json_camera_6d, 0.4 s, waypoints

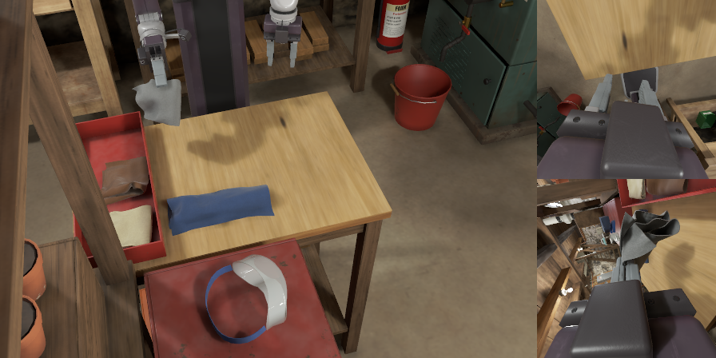R -276 -246 1440, 23 89 -39, -5 42 91, 6. L 35 -322 1510, -2 72 69, -99 -8 6, 50. Base. Camera 1874, -3 -68 -74
{"right": {"position": [-0.276, -0.246, 1.440], "rotation": [-0.972, 0.189, -0.143, -0.053, 0.415, 0.908], "gripper": 0.006}, "left": {"position": [0.035, -0.322, 1.510], "rotation": [-0.099, 0.689, -0.718, -0.995, -0.082, 0.058], "gripper": 0.050}, "base": [0.000, 0.000, 0.000]}

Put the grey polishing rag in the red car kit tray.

{"right": {"position": [-0.279, -0.244, 1.440], "rotation": [-0.971, 0.190, -0.142, -0.052, 0.416, 0.908], "gripper": 0.003}, "left": {"position": [0.033, -0.321, 1.509], "rotation": [-0.099, 0.690, -0.717, -0.995, -0.080, 0.060], "gripper": 0.050}, "base": [0.025, -0.100, 0.001]}
